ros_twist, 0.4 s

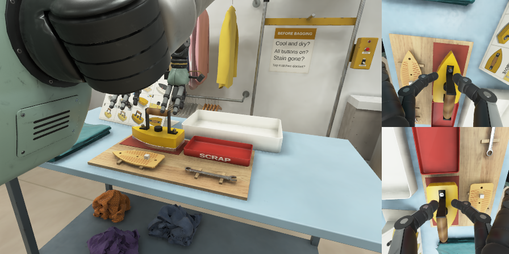R 604 -116 189, 1 0 -100, -100 0 -1, 22, tips 0 -22 144, 23 102 130, 0 18 146, -23 102 130. L 602 87 183, 0 0 -100, 100 0 0, 26, tips 0 23 145, 23 -102 129, 0 -21 146, -23 -102 129. Base. Camera -168 -405 417, 89 28 -35, 31 -95 3

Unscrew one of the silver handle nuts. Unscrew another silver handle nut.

right_twist: {linear: {x: 0.004, y: 0.005, z: -0.009}, angular: {x: 0.00, y: 0.00, z: -0.11}}
right_gripper: {position: 0.026}
right_thumb: {thumb_x: 0.000, thumb_y: 0.000, thumb_z: 0.000}
right_index: {index_x: 0.000, index_y: 0.000, index_z: 0.000}
right_middle: {middle_x: 0.000, middle_y: 0.000, middle_z: 0.000}
right_ring: {ring_x: 0.000, ring_y: 0.000, ring_z: 0.000}
left_twist: {linear: {x: 0.006, y: -0.007, z: -0.012}, angular: {x: 0.00, y: 0.00, z: -0.11}}
left_gripper: {position: 0.026}
left_thumb: {thumb_x: 0.000, thumb_y: 0.000, thumb_z: 0.000}
left_index: {index_x: 0.000, index_y: 0.000, index_z: 0.000}
left_middle: {middle_x: 0.000, middle_y: 0.000, middle_z: 0.000}
left_ring: {ring_x: 0.000, ring_y: 0.000, ring_z: 0.000}
cmd_vel: {linear: {x: 0.000, y: 0.000}, angular: {z: 0.000}}
